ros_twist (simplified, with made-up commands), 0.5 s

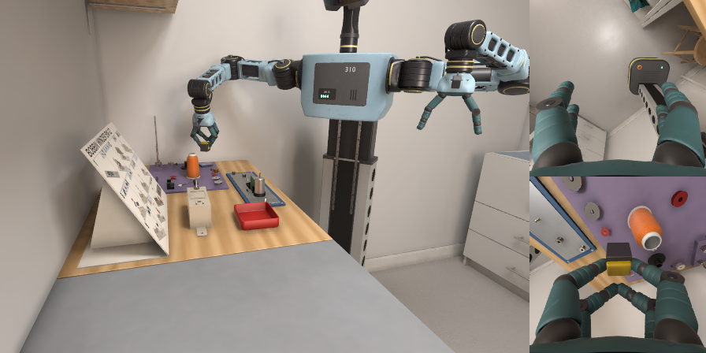R 274 -480 156, -31 -14 -94, 36 -93 2, 23, tips 19 -18 130, 19 21 131, -19 5 125, -19 -5 125. L 286 359 293, 0 0 -100, 0 -100 0, 112, tips 19 66 131, 19 -66 131, -19 -66 131, -19 66 131. Base. Camera 1278 377 406, -83 -48 -29, -51 86 2

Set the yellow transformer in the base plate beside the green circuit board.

right_twist: {linear: {x: -0.013, y: 0.271, z: -0.054}, angular: {x: 0.00, y: 0.01, z: 0.48}}
right_gripper: {position: 0.008}
right_thumb: {thumb_x: 0.000, thumb_y: 0.000, thumb_z: 0.000}
right_index: {index_x: 0.000, index_y: 0.000, index_z: 0.000}
right_middle: {middle_x: 0.000, middle_y: 0.000, middle_z: 0.000}
right_ring: {ring_x: 0.000, ring_y: 0.000, ring_z: 0.000}
left_twist: {linear: {x: 0.000, y: 0.001, z: 0.000}, angular: {x: 0.00, y: 0.00, z: 0.00}}
left_gripper: {position: 0.112}
left_thumb: {thumb_x: 0.000, thumb_y: 0.000, thumb_z: 0.000}
left_index: {index_x: 0.000, index_y: 0.000, index_z: 0.000}
left_middle: {middle_x: 0.000, middle_y: 0.000, middle_z: 0.000}
left_ring: {ring_x: 0.000, ring_y: 0.000, ring_z: 0.000}
cmd_vel: {linear: {x: 0.000, y: 0.000}, angular: {z: 0.000}}
